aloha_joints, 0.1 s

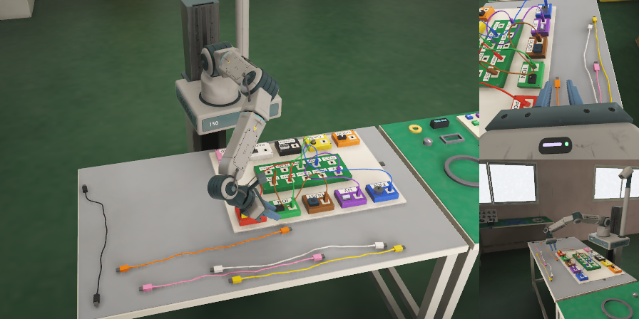R joints -4 74 -47 69 -94 -96 -143, 672 -48 111, 3 74 -68, 100 -4 0, 30. Torso joints 591. Base. Camera 1718 -582 1241, -73 29 -62, 37 93 0
[-0.077, 1.293, -0.828, 1.197, -1.635, -1.683, -2.493, 0.27, 0.591, 0.000, 0.000, 0.000]

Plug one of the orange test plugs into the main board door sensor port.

[0.003, 1.394, -0.781, 1.025, -1.652, -1.754, -2.524, 0.27, 0.591, 0.000, 0.000, 0.000]
